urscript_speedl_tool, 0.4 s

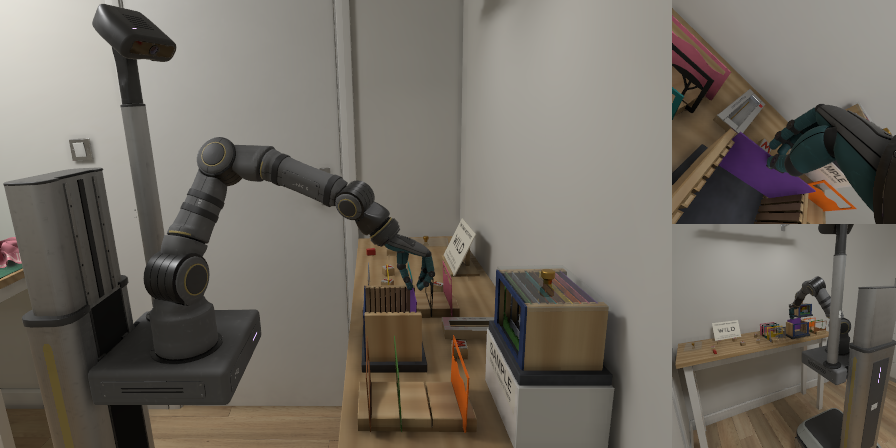R 149 355 879, 7 100 -4, 98 -8 -16, 7, tips 11 25 105, 20 44 105, 5 46 105. Base. Camera 1296, -1 24 97, 100 5 0

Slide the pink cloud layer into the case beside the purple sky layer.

speedl(in_tool([0.231, 0.094, 0.004, 0.03, 0.04, -0.11]), a=5)
rq_move(197)
set_thumb([0.000, -0.013, 0.000])
set_index([0.000, 0.025, 0.000])
set_middle([0.000, 0.020, 0.000])
set_base([0.000, 0.000, 0.000])
